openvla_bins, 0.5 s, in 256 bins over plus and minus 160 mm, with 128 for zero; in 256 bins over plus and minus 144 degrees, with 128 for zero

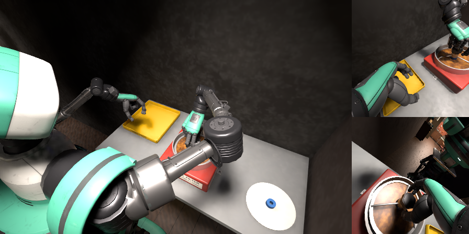R 86 105 824, 3 72 69, -52 60 -61, 57, tips 15 12 124, 24 84 125, 6 84 125, -10 41 59, -22 40 54. L -184 -9 885, 31 86 41, -70 50 -51, 52, tips 15 -13 124, 24 -80 125, 6 -80 125, -10 -40 66, -22 -39 60. Base. Camera 804, -2 -72 -69

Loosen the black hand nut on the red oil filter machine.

128 129 127 129 166 164 143 128 129 128 128 127 128 128 127 128 128 128 131 128 128 130 128 128 128 128 128 128 138 128 128 128 128 128 128 128 128 128 128 128 128 128 128 128 128 128 128
